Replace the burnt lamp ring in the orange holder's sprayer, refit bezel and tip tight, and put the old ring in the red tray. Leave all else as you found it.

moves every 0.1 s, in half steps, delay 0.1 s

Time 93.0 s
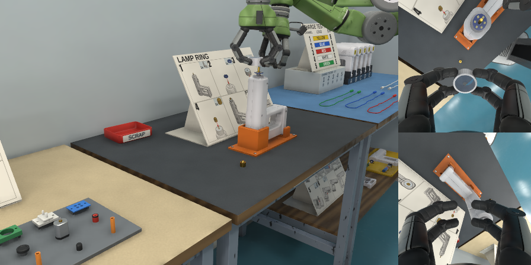C519 R557546535489598483523486404022t518481631i518519631m482519631r482481630e634515540 L538536498500600499600500497023t518521631i518481631m482484631r482518631e605491464

R510580497496416530500 L526506566i506522486m506518489r506479487
R505566492498430530500 L517502539i506522486m506518489r506479487
R503548492500448524500 L509500513i506522486m506518489r506479487
R504526494501468516500 L504498500i506522486m506518489r506479487
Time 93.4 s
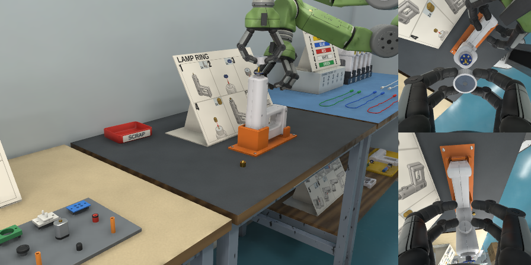C519 R558562535482594471577494436022t518481631i518519631m482519631r482481630e643524542 L543538513500600499600500495023t518521631i518481631m482484631r482518631e606489470

R504510494 Li506522486m506518489r506479487
R502500496500498502500 Li506522486m506518489r506479487
Li506522486m506518489r506479487
Li506522486m506518489r506479487
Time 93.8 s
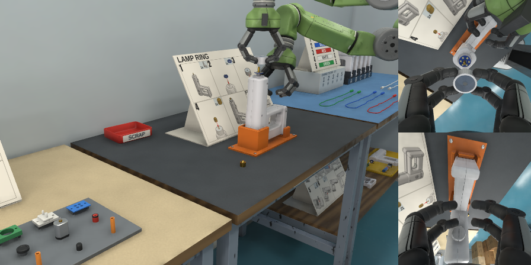C519 R559565534480593468585500448022t518481631i518519631m482519631r482481630e645526542 L544538513500600500600500495023t518521631i518481631m482484631r482518631e606490470

Li506522486m506518489r506479487
Li506522486m506518489r506479487
Li506522486m506518489r506479487
R502500496 L504498498i506522486m506518489r506479487
Li506522486m506518489r506479487
R502498498 Li506522486m506518489r506479487
